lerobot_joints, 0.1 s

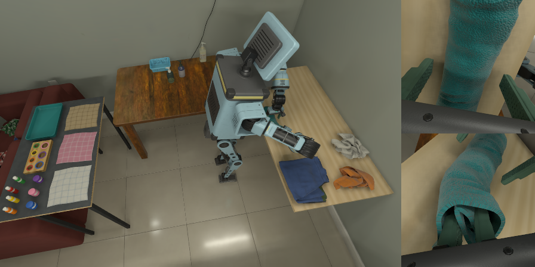R joints 95 40 -139 105 31 17 151, 346 -87 844, 0 84 -55, 57 45 69, 15. L joints 107 5 -130 107 -97 49 13, 332 13 855, 0 -3 -100, -100 -1 0, 92. Torso joints 503. Base. Camera -337 -923 2207, 5 55 -83, 99 -15 -4
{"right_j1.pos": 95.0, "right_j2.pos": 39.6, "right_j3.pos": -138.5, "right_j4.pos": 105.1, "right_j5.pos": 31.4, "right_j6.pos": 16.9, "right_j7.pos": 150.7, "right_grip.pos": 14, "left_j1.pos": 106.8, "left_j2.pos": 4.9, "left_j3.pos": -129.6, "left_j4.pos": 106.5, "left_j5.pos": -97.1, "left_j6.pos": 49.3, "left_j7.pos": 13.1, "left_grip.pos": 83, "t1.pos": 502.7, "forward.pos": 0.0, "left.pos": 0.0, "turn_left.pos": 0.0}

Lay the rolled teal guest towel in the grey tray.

{"right_j1.pos": 95.0, "right_j2.pos": 39.3, "right_j3.pos": -138.8, "right_j4.pos": 104.9, "right_j5.pos": 31.4, "right_j6.pos": 17.0, "right_j7.pos": 151.0, "right_grip.pos": 8, "left_j1.pos": 103.2, "left_j2.pos": 5.7, "left_j3.pos": -128.7, "left_j4.pos": 104.9, "left_j5.pos": -99.7, "left_j6.pos": 50.7, "left_j7.pos": 12.6, "left_grip.pos": 83, "t1.pos": 503.3, "forward.pos": -0.1, "left.pos": -0.1, "turn_left.pos": 0.0}
